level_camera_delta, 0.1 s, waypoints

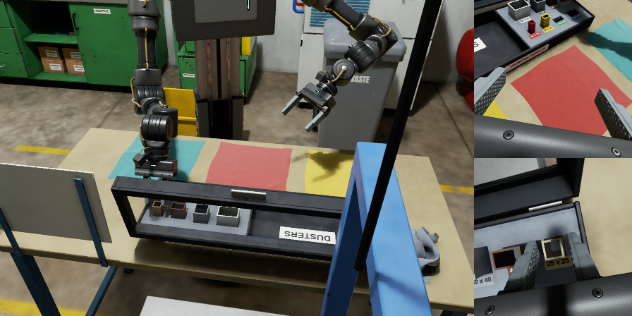R -235 780 851, -6 90 -42, -99 0 15, 36. L 191 664 1105, -70 57 -43, -52 0 85, 110. Base. Camera 884, 0 60 80, 100 0 0

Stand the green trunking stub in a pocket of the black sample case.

R400486500501500500500 L499501500 B500500501
